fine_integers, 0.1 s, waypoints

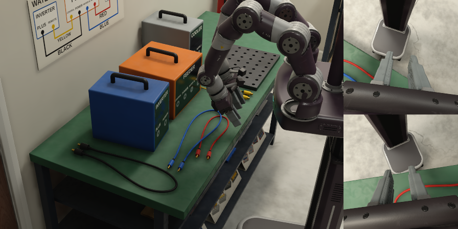R 279 -41 999, -53 12 -84, 24 97 -1, 31. L 277 117 1023, -55 -8 -83, -14 99 0, 31. Base. Camera 207 1602 2019, 18 -81 -55, -97 -22 2
27862,-4077,99903,-3076,-25489,-779,3070,27731,11682,102342,1818,-25499,592,3070,0,0,0

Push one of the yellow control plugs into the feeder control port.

27809,-4184,99909,-3245,-25528,-867,3070,27679,11576,102363,1817,-25508,589,3070,1319,-8963,-914
